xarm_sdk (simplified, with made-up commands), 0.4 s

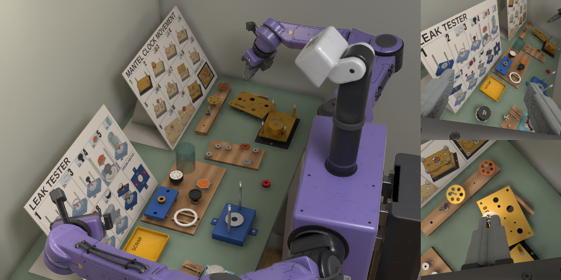R 376 -653 164, 34 -26 -90, -61 -79 0, 3. L 563 193 343, 19 -85 -50, -94 -30 16, 94. Base. Camera 51 1129 1461, 19 -73 -66, -97 -24 0
right.set_servo_cartesian([375.7, -653.4, 164.4, -180.0, -25.3, -37.4])
right.set_gripper_position(29)
left.set_servo_cartesian([562.5, 193.2, 343.1, 162.0, -58.5, -56.5])
left.set_gripper_position(850)
base.move(0.0, 0.0, 0.0)

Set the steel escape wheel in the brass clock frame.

right.set_servo_cartesian([274.9, -618.9, 152.2, -180.3, -25.0, -53.8])
right.set_gripper_position(4)
left.set_servo_cartesian([562.7, 193.3, 343.0, 162.1, -58.5, -56.6])
